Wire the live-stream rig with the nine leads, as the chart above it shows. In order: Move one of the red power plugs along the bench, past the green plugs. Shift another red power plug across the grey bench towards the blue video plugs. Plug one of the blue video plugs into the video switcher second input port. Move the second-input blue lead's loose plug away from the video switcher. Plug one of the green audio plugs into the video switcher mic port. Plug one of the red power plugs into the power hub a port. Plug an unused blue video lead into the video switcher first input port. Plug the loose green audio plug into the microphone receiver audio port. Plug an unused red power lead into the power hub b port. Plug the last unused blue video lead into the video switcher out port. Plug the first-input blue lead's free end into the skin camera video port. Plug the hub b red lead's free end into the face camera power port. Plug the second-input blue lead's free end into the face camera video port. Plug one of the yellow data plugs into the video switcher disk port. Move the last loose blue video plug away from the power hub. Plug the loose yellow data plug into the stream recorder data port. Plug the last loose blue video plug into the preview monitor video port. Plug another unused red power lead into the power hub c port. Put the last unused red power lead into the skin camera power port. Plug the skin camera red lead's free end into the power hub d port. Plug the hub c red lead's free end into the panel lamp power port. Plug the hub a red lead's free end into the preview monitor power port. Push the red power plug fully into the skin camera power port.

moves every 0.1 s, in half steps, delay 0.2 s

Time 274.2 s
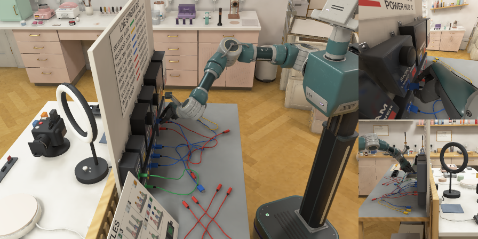C536 R476697526434574507507497600004t512534624i518561626m507545563r490543555l479542551e550635560

R493500499t505529489i504478491
Rt501532487i505473488
Rt496534485i506468484
Rt496536482i507464481
Rt497538481i508462479
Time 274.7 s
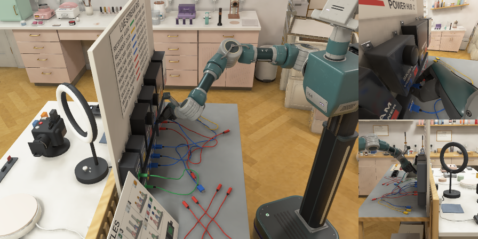C536 R474697525434575506507497600004t524534624i515561626m507545563r490543555l478542551e550636558

hold
Rt499538480
Rt499534484i507466483
Rt498527489i505473489m500500499l500500499
Rt497520493i504480493
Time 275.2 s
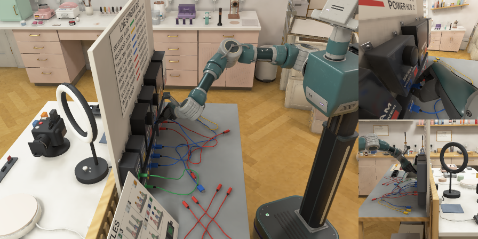C536 R474697525434575507507497600004t521534625i515561626m507545563r490543555l478542551e550636559

hold
Rt498518494i503480493
Rt498517495i501482494m500500501l500500501
Rt499516495
Ri502484495
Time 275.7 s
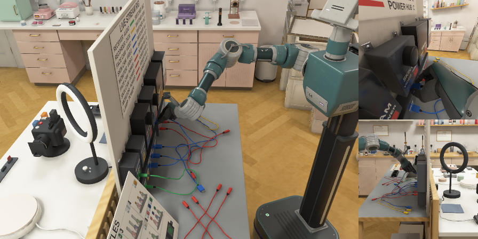C536 R474697525434574507507497600006t517532625i516562626m507545562r490543555l478542550e550636559

Rt500516495
Rt500515495i503485495
hold
R507498497498502501500
R516498496496504500500
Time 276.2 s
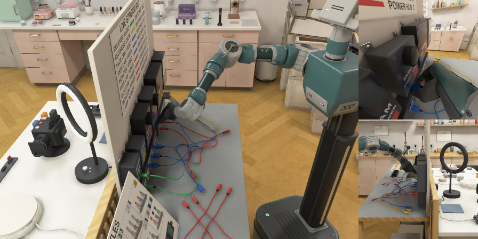C536 R474697525434574507507497600006t517532625i516562626m507545562r490544555l478542551e550636559

R521508493496504502500
R519524494497502503500
R510540494500500506500
R500544496501500508500
R488534496501500508500e498542490
